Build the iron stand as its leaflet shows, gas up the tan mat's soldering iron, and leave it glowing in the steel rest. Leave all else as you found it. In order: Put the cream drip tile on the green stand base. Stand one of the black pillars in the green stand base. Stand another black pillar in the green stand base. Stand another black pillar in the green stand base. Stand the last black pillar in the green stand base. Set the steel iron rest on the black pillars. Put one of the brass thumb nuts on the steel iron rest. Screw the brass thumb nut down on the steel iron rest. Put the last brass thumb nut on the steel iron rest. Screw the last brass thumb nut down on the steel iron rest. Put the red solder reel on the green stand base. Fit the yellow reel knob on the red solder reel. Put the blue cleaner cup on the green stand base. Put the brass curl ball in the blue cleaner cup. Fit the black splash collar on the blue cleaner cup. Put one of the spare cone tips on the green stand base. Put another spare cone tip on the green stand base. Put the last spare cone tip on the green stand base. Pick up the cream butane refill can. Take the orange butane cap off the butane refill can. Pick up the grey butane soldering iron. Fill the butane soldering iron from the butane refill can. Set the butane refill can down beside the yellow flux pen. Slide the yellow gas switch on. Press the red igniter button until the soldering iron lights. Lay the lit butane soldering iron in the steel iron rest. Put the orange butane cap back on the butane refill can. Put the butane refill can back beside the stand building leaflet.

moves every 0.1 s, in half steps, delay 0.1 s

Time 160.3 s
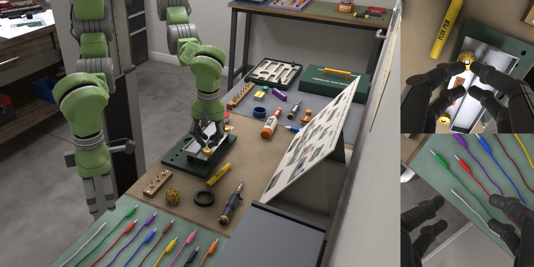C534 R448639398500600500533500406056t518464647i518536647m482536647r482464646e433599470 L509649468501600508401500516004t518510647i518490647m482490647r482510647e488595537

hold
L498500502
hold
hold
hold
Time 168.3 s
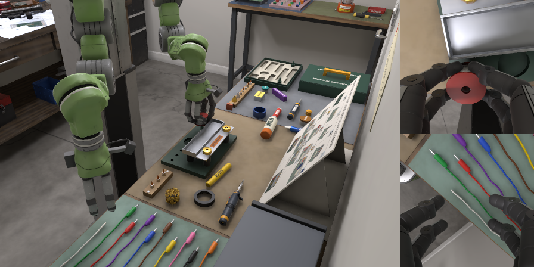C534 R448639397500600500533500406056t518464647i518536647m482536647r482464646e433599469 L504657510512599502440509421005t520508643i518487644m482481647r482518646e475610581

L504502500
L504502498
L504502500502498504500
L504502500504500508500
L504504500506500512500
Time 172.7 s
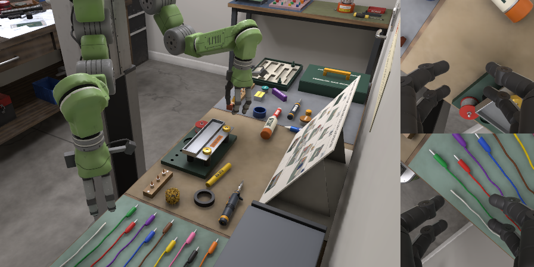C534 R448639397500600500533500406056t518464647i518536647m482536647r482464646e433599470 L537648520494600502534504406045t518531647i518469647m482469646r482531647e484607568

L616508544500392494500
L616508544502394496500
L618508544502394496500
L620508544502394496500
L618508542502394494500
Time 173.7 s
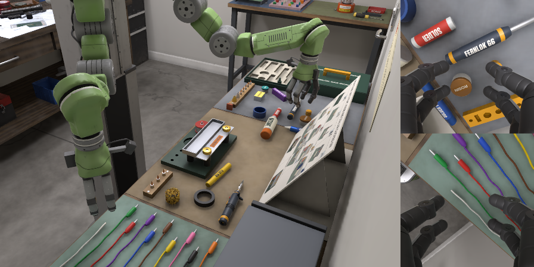C534 R448639397500600500533500406056t518464647i518536647m482536647r482464646e433599470 L599654542499600499577501564045t518531647i518469647m482469646r482531647e524605562

L566518522502438498500
L536512514500462496500
L514504506500484496500
hold
hold
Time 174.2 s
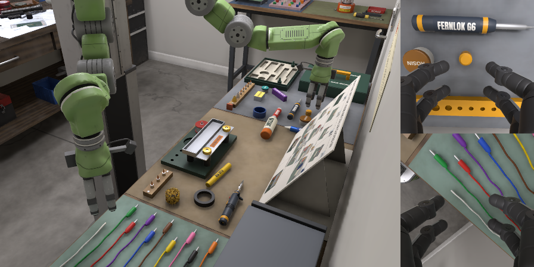C534 R448639397500600500534500406056t518464647i518536647m482536647r482464646e433599470 L612657547500600500546500589045t518531647i518469647m482469646r482531647e536596562

hold
hold
L498500500
L498500498
hold
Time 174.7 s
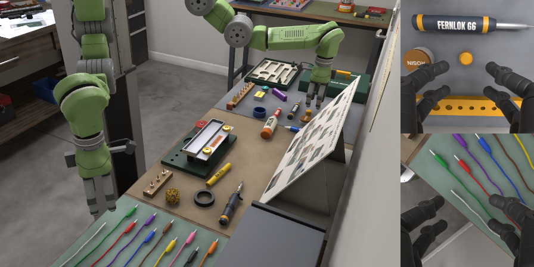C534 R448639397500600500533500406056t518464647i518536647m482536647r482464646e433599470 L612658546500600500546500589045t518531647i518469647m482469646r482531647e536596562

hold
hold
L498506500t500495500i500505500m500505500r500495500
L498516500
L498526498t500499500i500501500m500501500r500499500
L500534498t500495499i500508498m500507499r500492498
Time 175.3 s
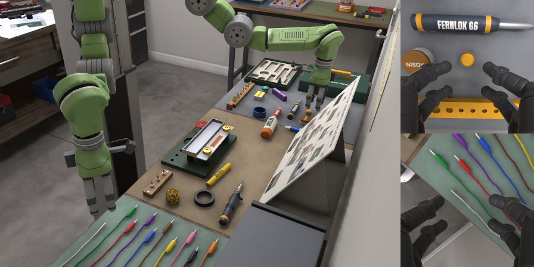C534 R448639397500600500533500406056t518464647i518536647m482536647r482464646e433599470 L612661546500600500546500589037t518526647i518473647m482473646r482527647e536596562

L500536500t500499500i500501500m500501500r500499500
L496534502
L498522502
L498514500t500501500
L498506500
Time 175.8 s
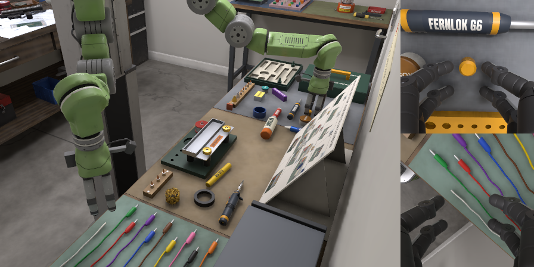C534 R448639397500600500533500406056t518464647i518536647m482536647r482464646e433599470 L612669545500600500546500589035t518525647i518474647m482474646r482526647e537596562

hold
hold
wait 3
L498496502
hold
hold
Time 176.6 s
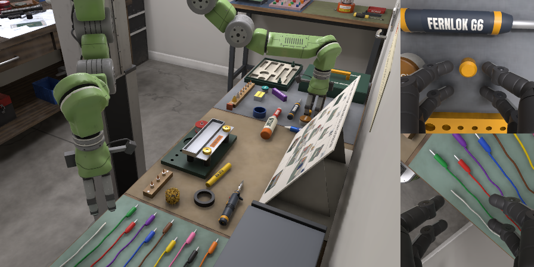C534 R448639397500600500533500406056t518464647i518536647m482536647r482464646e433599470 L612669545500600500546500589035t518526646i518474647m482474646r482526647e537596562

L496498502
hold
Lt500498500i500503500m500502500r500497500
Lt500492500i500505500m500508500r500495500
Lt500490500i500505500m500510500r500495500
Lt500495500i500505500m500504500r500495500
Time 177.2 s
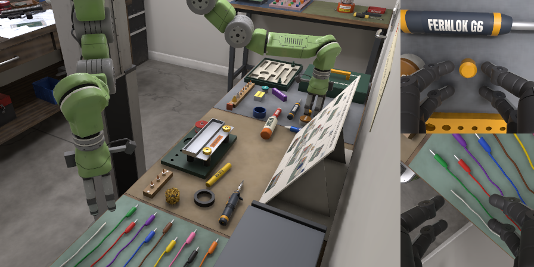C534 R448639397500600500533500406056t518464647i518536647m482536647r482464646e433599470 L612669546500600500546500589031t518523646i518477647m482476646r482524647e536596562

Lt500497500i500505500m500504500r500495500
Lt500499500i500502500m500500501r500498500
Lt500495499i500507498m500507498r500493498
Lt500489496i500514494m500515494r500486494
L498496502t500491496i500512495m500512495r500489495
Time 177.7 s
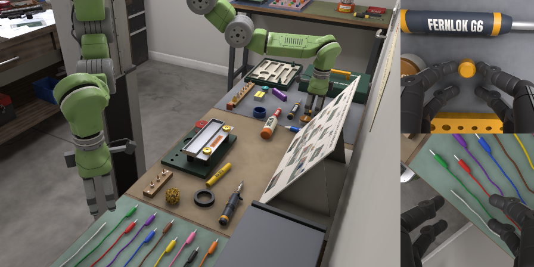C534 R448639397500600500533500406056t518464647i518536647m482536647r482464646e433599470 L612669546500600500546500589018t518516646i518482646m482485646r482516646e536596562

L496486500t500491496i500513495m500509497r500492497
L492472500500504500500t500491497i500512496m500503500r500498500
L476450494500516500500
L456432488500532500500
L428432478500554500500
